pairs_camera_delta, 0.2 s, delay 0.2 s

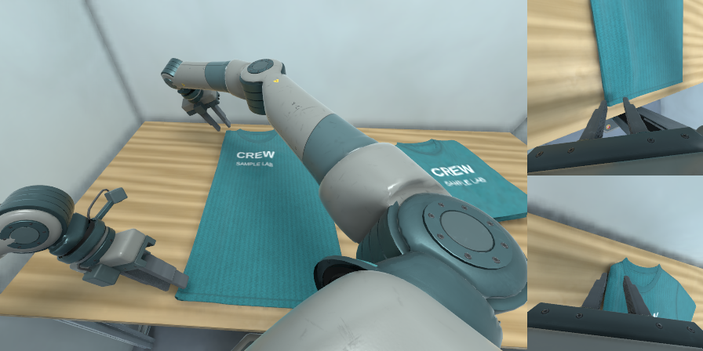R -166 -204 870, 40 42 81, 91 -25 -32, 38. L -189 223 445, 45 64 62, 89 -29 -34, 37. Base. Head -42 45. Camera 536, 0 -70 -71

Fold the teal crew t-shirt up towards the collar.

R: position x=+6 y=-20 z=-20 rotation rx=-5.2 ry=-8.1 rz=+10.6 grip=+4 | L: position x=+4 y=-20 z=-19 rotation rx=+0.9 ry=-10.2 rz=+10.5 grip=+6 | base forward=+0 left=+0 turn_left=+0.0 | head pan=+0.2 tilt=+0.1
